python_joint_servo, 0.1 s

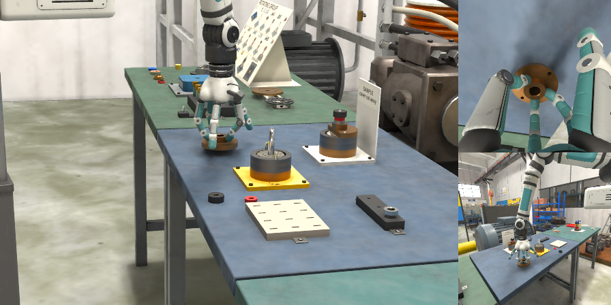R joints -25 66 98 0 16 -104, 511 206 43, 0 0 -100, -62 78 0, 33, tips 0 -23 146, 100 -32 139, 15 20 146, -15 21 146, -100 -33 140. Torso joints 913. Base. Camera -222 -1446 542, 40 87 -29, 91 -41 2
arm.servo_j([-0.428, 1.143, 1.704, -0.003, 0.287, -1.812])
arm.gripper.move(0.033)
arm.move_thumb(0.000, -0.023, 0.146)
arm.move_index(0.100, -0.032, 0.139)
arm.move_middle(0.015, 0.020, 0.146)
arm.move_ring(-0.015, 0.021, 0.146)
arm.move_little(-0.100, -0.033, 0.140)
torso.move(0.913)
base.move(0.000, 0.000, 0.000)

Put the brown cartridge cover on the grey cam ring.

arm.servo_j([-0.427, 1.129, 1.712, -0.003, 0.295, -1.814])
arm.gripper.move(0.019)
arm.move_thumb(0.000, 0.001, 0.130)
arm.move_index(0.093, -0.030, 0.143)
arm.move_middle(0.000, 0.001, 0.133)
arm.move_ring(-0.001, 0.002, 0.133)
arm.move_little(-0.096, -0.031, 0.143)
